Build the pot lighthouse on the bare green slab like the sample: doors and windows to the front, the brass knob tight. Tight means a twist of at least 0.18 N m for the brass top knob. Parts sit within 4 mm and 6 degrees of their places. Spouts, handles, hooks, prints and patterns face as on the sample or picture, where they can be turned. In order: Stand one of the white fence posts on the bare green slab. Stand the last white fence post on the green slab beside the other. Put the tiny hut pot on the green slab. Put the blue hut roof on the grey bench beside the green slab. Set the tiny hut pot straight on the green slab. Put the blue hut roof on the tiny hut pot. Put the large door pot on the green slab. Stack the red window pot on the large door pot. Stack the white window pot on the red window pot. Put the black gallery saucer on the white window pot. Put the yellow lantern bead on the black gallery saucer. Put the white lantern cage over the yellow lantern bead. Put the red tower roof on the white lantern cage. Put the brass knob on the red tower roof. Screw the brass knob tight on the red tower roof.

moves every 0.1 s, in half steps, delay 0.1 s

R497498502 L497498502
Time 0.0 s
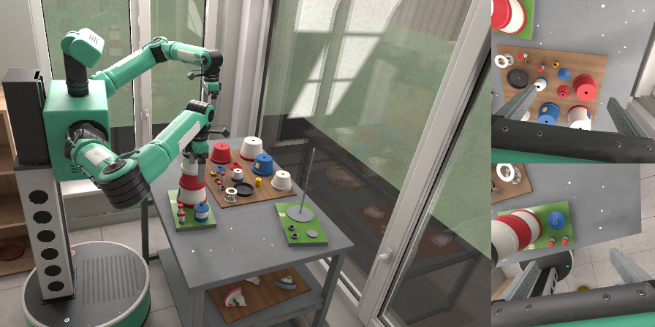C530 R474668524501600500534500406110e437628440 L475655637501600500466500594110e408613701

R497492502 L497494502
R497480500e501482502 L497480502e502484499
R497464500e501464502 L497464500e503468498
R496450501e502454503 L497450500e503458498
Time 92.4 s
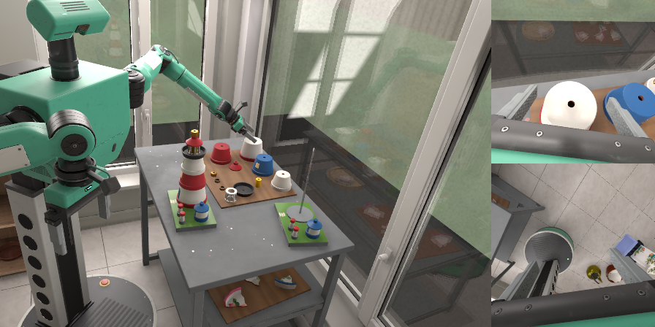C530 R431629394500600500464500407110e348590355 L533704679579561506508500400108e415616667

L513536500500498500500
L508530501
L506522501
L503510500
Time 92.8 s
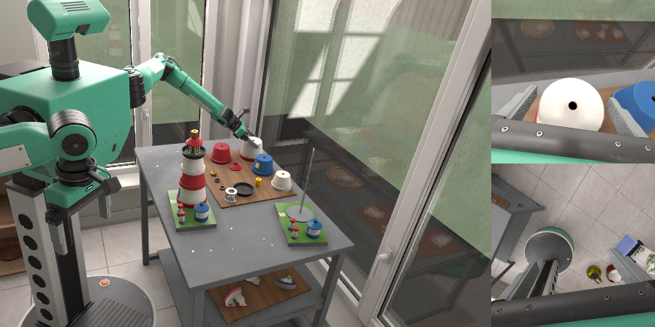C530 R431629395500600500464500407110e348590355 L536711679579561507509500400108e417624666

hold
hold
L496496498500500500482
hold
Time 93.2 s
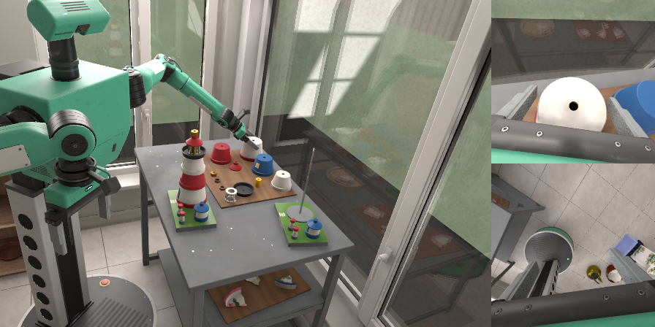C530 R431629394500600500464500407110e348590355 L536712679579561507509500400106e417624666

L497498500
hold
hold
L499498498500500500491
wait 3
L497474500
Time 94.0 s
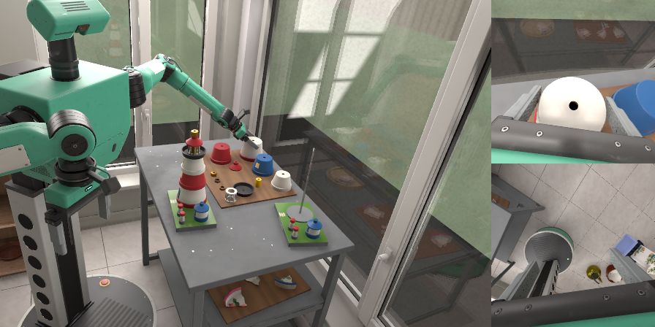C530 R431629394500600500464500407110e348590355 L536712679579561507509500400096e417624666

L496446495
L493420478502498499500
L489406458502494499500e451476505
L485400446499490498500e442490503
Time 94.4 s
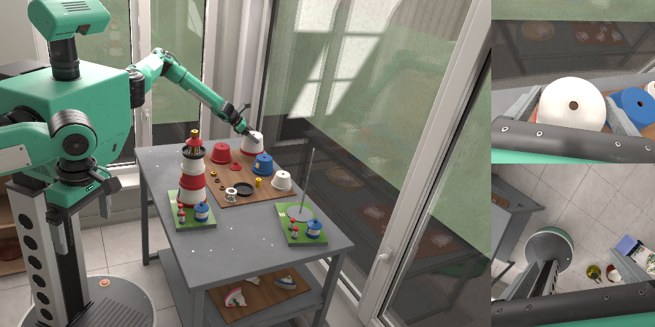C530 R432629395500600500464500407110e348590355 L535698674578561509511501401096e411617667

L484406439499490498500e448496501
L485410436500490500500e457504500
L486408435502490499500
L485408434499490498500
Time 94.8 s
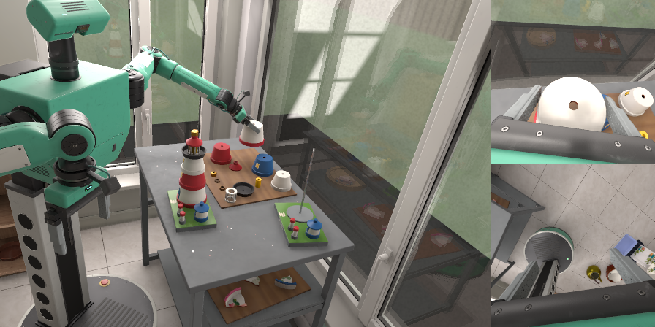C530 R431629394500600500464500407110e348590355 L532678661577561516519501402096e401617667

L483408435499490498500
L483410435500490500500
L485410436500490500500
L486412435500490500500
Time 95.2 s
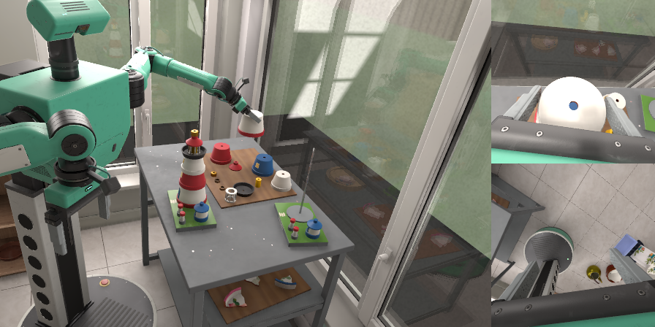C530 R431629394500600500464500407110e348590355 L529659648576561522527500404096e399617667

L488414431500490500500e527508502
L492416426499488498500
L497420422499486498500
L503430415500486500500
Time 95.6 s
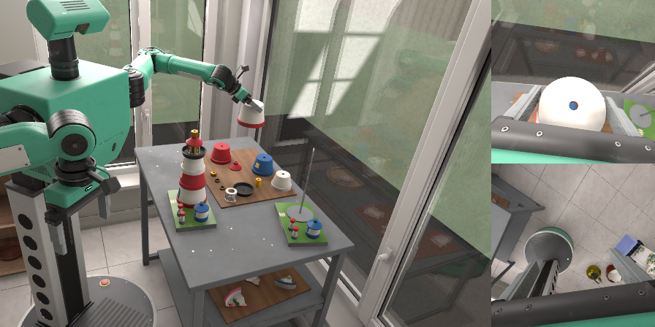C530 R431629394500600500464500407110e348590355 L527642632574561528536500407096e408617667

L511440409500486500500
L518450404500484500500
L523460400500484500500
L530470400502484499500
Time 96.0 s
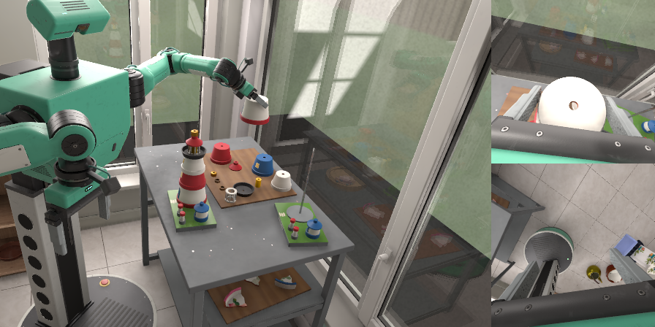C530 R431629394500600500464500407110e348590355 L530631612570561536546500411096e434615664

L534480399502482499500
L537488399500482500500
L538494401499484498500
L536496405499484498500
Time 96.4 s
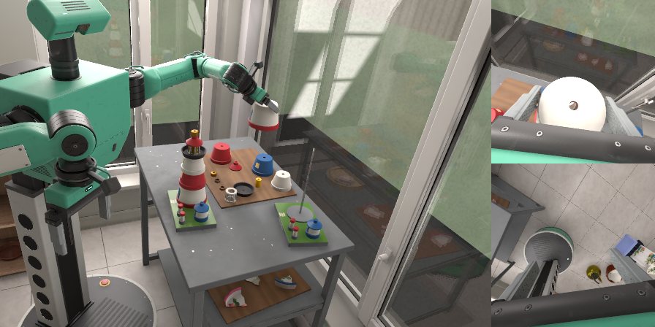C530 R432629394500600500464500407110e348590355 L539629591565561545557500418096e464613649

L534498412500486500500e604490412
L527498430500488500500e577486427
L518496451499492498500e550490447
L506496475e526494471
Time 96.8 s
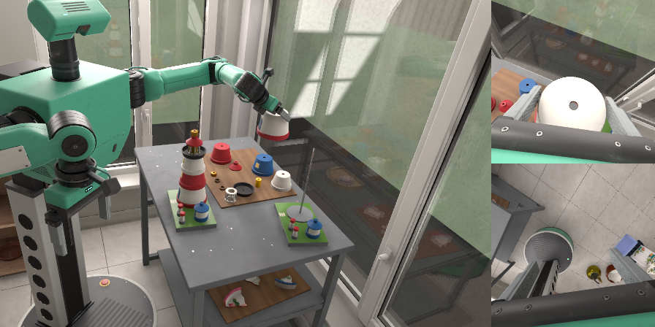C530 R432629394500600500464500407110e348591355 L545629575561561551565499424096e481611635

L500496493500500500500
hold
hold
hold
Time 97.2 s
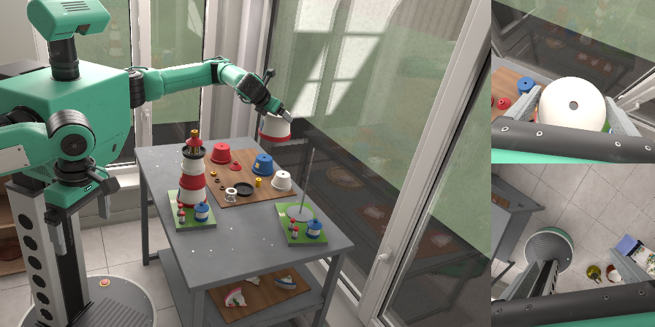C530 R431629394500600500464500407110e348590355 L545628574561561551565499424096e482611633

hold
L497498502
L498500504
hold
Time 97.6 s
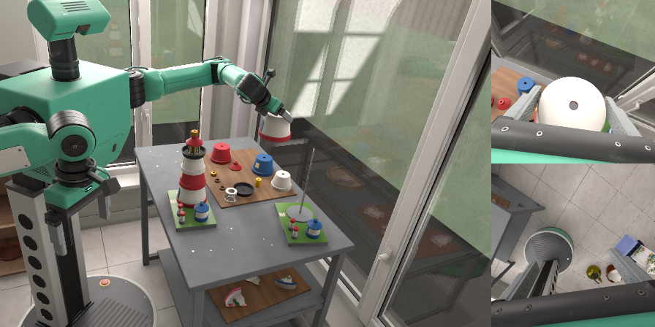C530 R431629394500600500464500407110e348590355 L546629575561561551565500424096e482611634

hold
hold
L521496492
L548498481
L576500471
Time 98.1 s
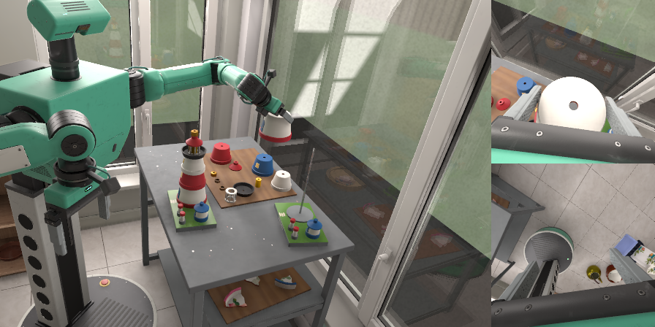C530 R431629394500600500464500407110e348590355 L549629574560561551565500424096e484611631

L595500463
L603498460e545490433
L601500461
L587506467
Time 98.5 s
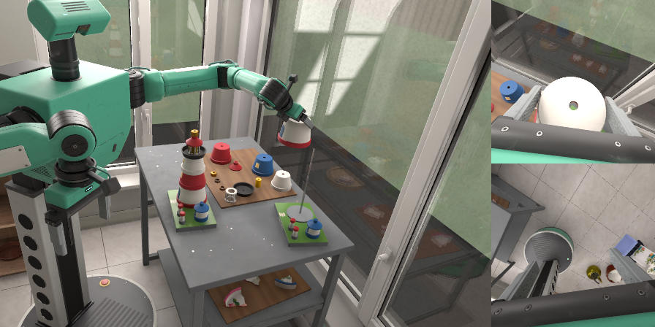C530 R432629394500600500464500407110e348591355 L569629566560561551565500424096e494610618

L570520473
L544542485
L518562494
L503574500
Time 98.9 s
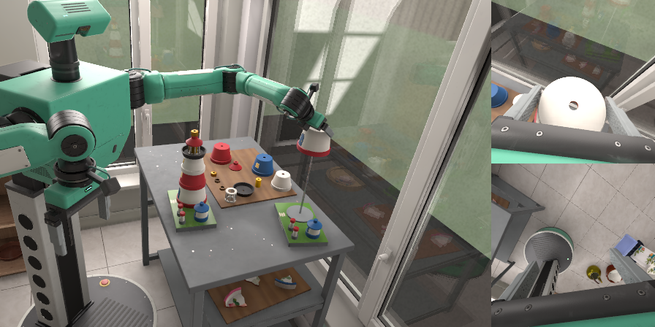C530 R431629394500600500464500407110e348591355 L583636561560561551565500424096e497613611

L498574501
L497562500
L497550500
L497544500
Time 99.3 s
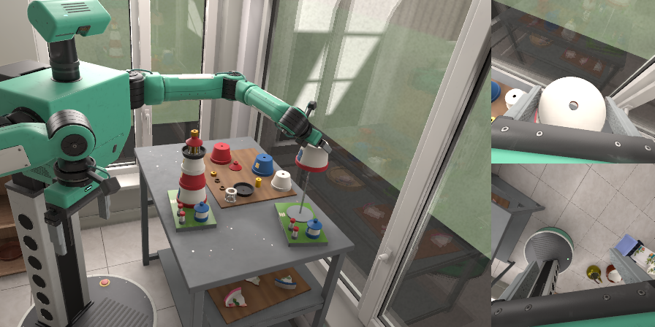C530 R431629394500600500464500407110e348591355 L583651561561561551565500424096e497619611

L496546501
L497560502e501522494
L498574501e503522490
L498590501
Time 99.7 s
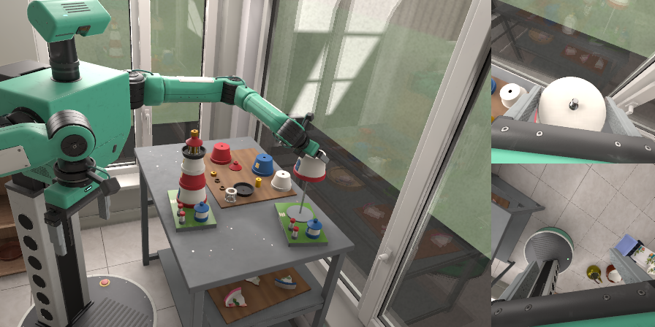C530 R431629394500600500464500407110e348590355 L583663561561561551565500424096e497623610

L497596500
L496598501
L497598502
L498598501
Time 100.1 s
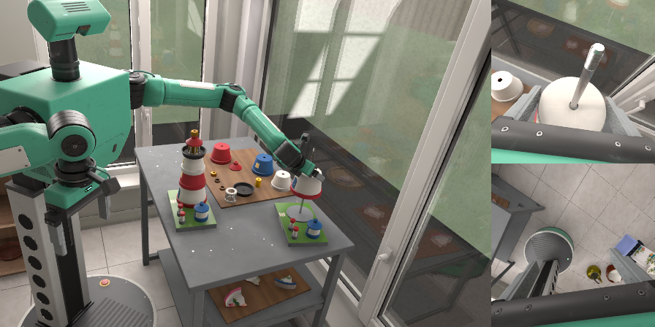C530 R431629394500600500464500407110e348591355 L583685561561561551565500424096e497632608

L497594500
L497580500
L496562501
L497540502e504514482
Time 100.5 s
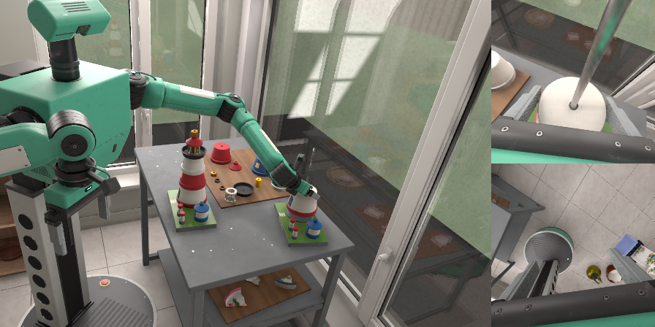C530 R431629394500600500464500407110e348591355 L583704561561561551565500424096e497641604

L497524500
L497508500
hold
hold
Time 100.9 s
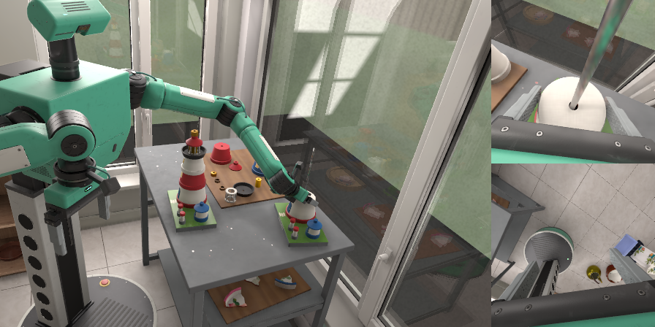C530 R431629394500600500464500407110e348590355 L583708561561561551564499424096e497641603

hold
L500500503500500500513
hold
hold
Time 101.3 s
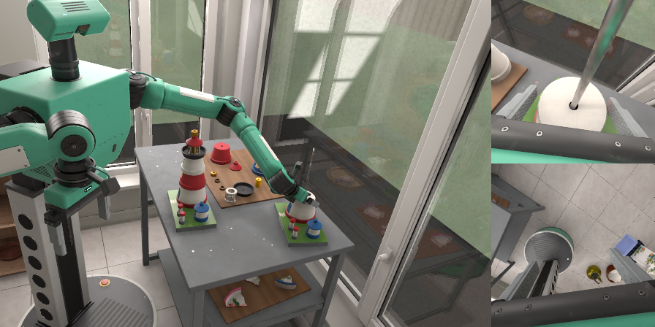C530 R431629394500600500464500407110e348590355 L583709561561561551564499424109e497641603

hold
L489488496
L477472482
L459456476500498500500
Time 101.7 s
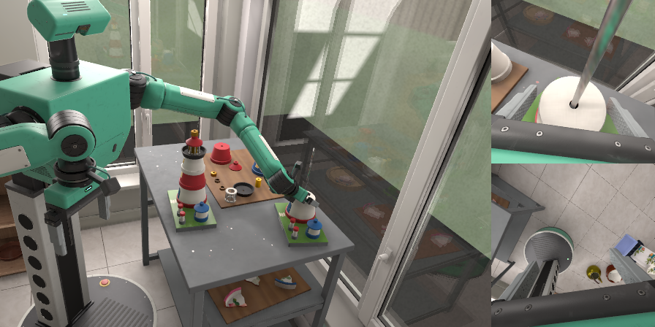C530 R431629394500600500464500407110e348590355 L581706559561561551564499424109e497640603

L439444476500494500500
L421442492500488500500
L409448516500482500500e493472530
L403458541500478500500e494454535
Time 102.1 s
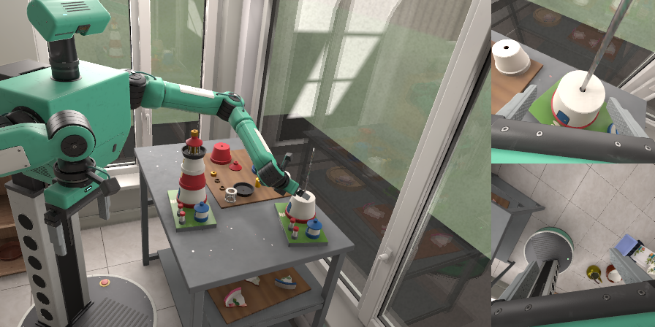C530 R431629394500600500464500407110e348590355 L566695557557561555570499429109e496636609

L402466556500474500500e492448536
L406476568501472502493e487450540
L412486579501470502500e481458544
L422496589501470502500
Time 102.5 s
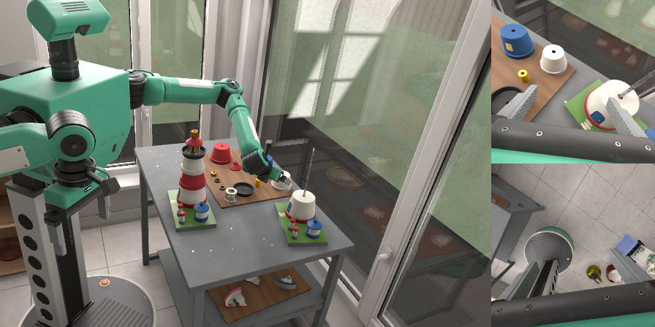C530 R431629394500600500464500407110e348591355 L546690571546561565582499443102e493625618

L431506597501468502500
L437512603500468500500
L442514602500470500500
L443514601500470500500
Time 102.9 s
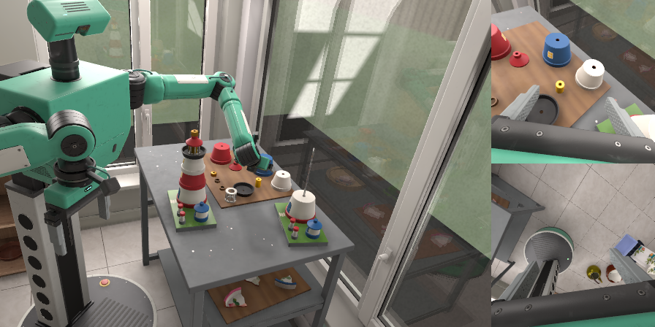C530 R431629394500600500464500407110e348591355 L533692591530561573593499463102e483625632

L442514599500470500500
L442516599501470502500e450490550
L443516598501472502500
L443514598500472500500
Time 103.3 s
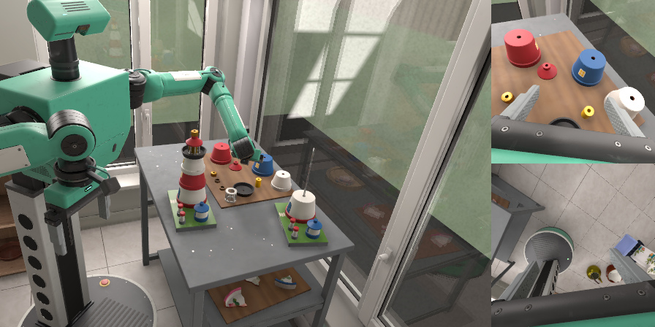C530 R431629394500600500464500407110e348590355 L521696612514561578599499483102e471624643

L443514598500470500500
L443514598500470500500
L442516596500470500500
L442514596500472500500
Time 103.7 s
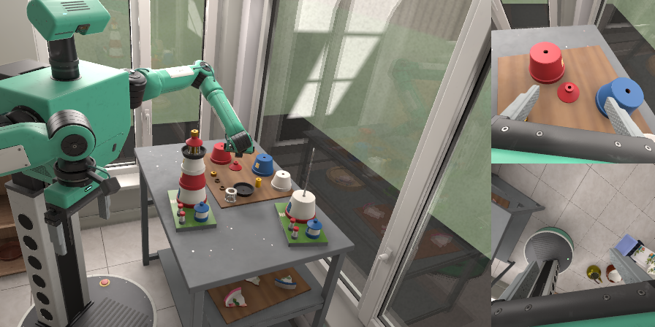C530 R431629394500600500464500407110e348590355 L509700634496561579600499505102e458621653

L444514595500472500500
L445514594500472500500
L447512590500472500500
L454510575500476500500
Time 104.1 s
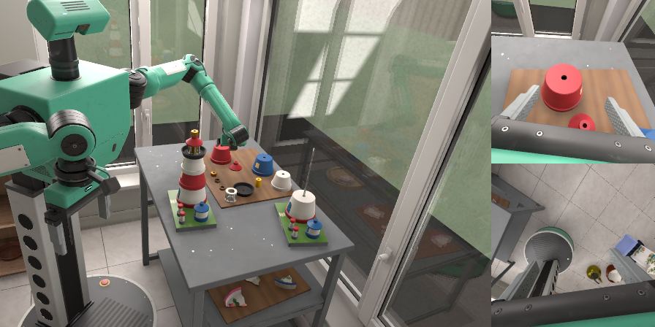C530 R431629394500600500464500407110e348590355 L498703654480561576597499526102e447618659

L463508558500482500500
L478504537500490500500
hold
hold
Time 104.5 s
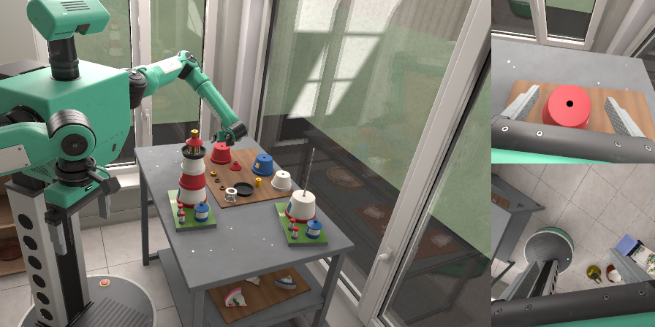C530 R431629394500600500464500407110e348590355 L493704662473561574594500534102e443616661

L499498498
hold
L496508501
L492524506
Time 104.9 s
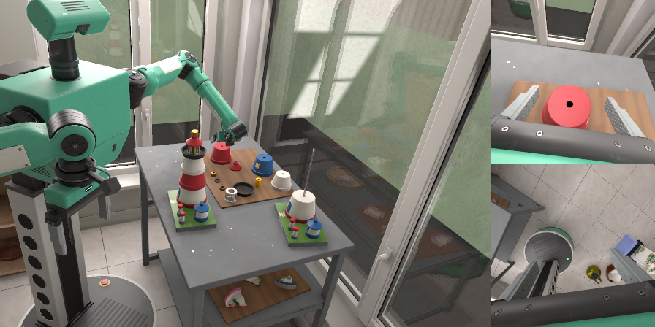C530 R431629394500600500464500407110e348590355 L493705662473561574594500534102e443616661

L491536512500500497500
L491540514
L491536512500500500500
L494526509
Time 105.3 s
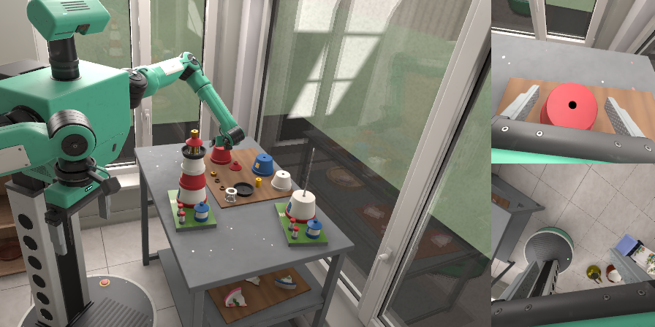C530 R431629394500600500464500407110e348590355 L491713665474561574594499534102e446618660

L496516505
hold
hold
L497498500500500500476
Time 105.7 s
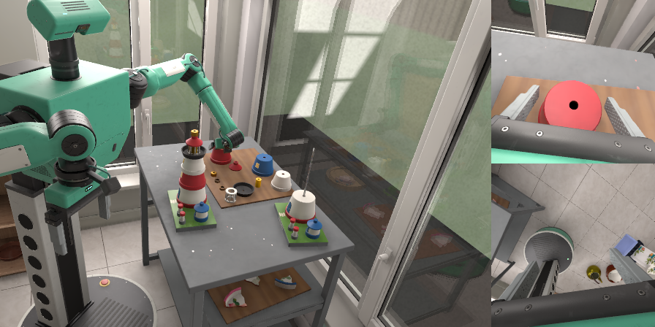C530 R431629394500600500464500407110e348590355 L491716666474561574594499534102e446618659

hold
hold
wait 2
L498498501499500498492
hold
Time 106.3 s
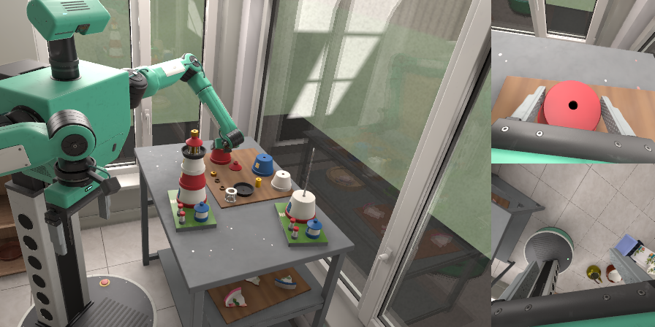C530 R431629394500600500464500407110e348590355 L491716666473561574594499534083e446618659

hold
hold
L499474498
L500450497500502500500
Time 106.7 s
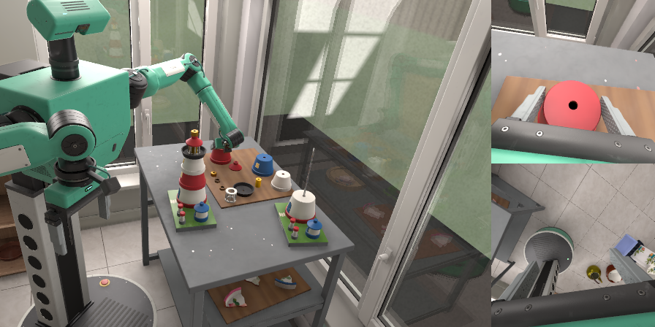C530 R432629394500600500464500407110e348590355 L491714666474562574594499534083e445618660

L506444491502510499500
L514450482502518499500
L524456472500528500500
L532462466501534502500
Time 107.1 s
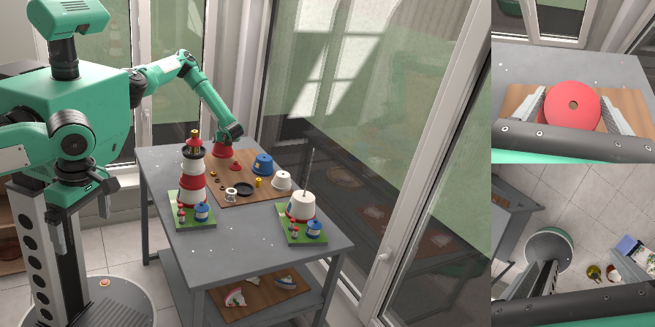C530 R431629394500600500464500407110e348590355 L494704662484562577598499522083e440615662

L535464463501538502500e491500504
L534466462500540500500e489500506
L534466462499540498500e486500505
L534464462500538500500
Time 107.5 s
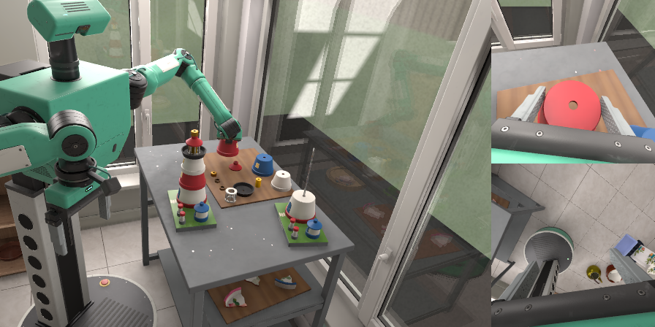C530 R431629394500600500464500407110e348590355 L502696654506562579600499493083e438614662

L534464462500538500500
L534466459502540499500
L536466458502540499500
L534466459500538500500
